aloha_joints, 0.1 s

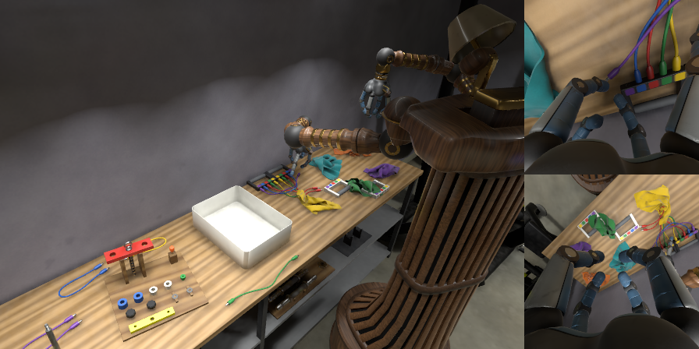R joints 22 105 -76 108 108 -98 54, 546 47 486, 0 0 -100, 81 58 0, 44, tips 0 -32 178, 31 0 179, 0 31 178, -32 0 179. L joints 42 76 -100 75 78 -77 -3, 782 306 68, 0 0 -100, -79 62 0, 163, tips 0 148 155, 19 0 179, 0 -34 132, -20 0 179. Torso joints 398. Base. Camera -899 1093 1170, 80 -26 -54, -28 -96 5
[0.740, 1.320, -1.748, 1.309, 1.364, -1.337, -0.051, 0.83, 0.000, 0.148, 0.155, 0.019, 0.000, 0.179, 0.000, -0.034, 0.132, -0.020, 0.000, 0.179, 0.377, 1.831, -1.330, 1.883, 1.888, -1.708, 0.939, 0.22, 0.000, -0.032, 0.178, 0.031, 0.000, 0.179, 0.000, 0.031, 0.178, -0.032, 0.000, 0.179, 0.398, 0.000, 0.000, 0.000]

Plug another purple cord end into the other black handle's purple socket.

[0.742, 1.317, -1.750, 1.310, 1.360, -1.334, -0.050, 0.83, 0.000, 0.148, 0.155, 0.019, 0.000, 0.179, 0.000, -0.034, 0.132, -0.020, 0.000, 0.179, 0.377, 1.831, -1.330, 1.883, 1.888, -1.708, 0.939, 0.22, 0.000, -0.032, 0.178, 0.031, 0.000, 0.179, 0.000, 0.031, 0.178, -0.032, 0.000, 0.179, 0.398, 0.000, 0.000, 0.000]
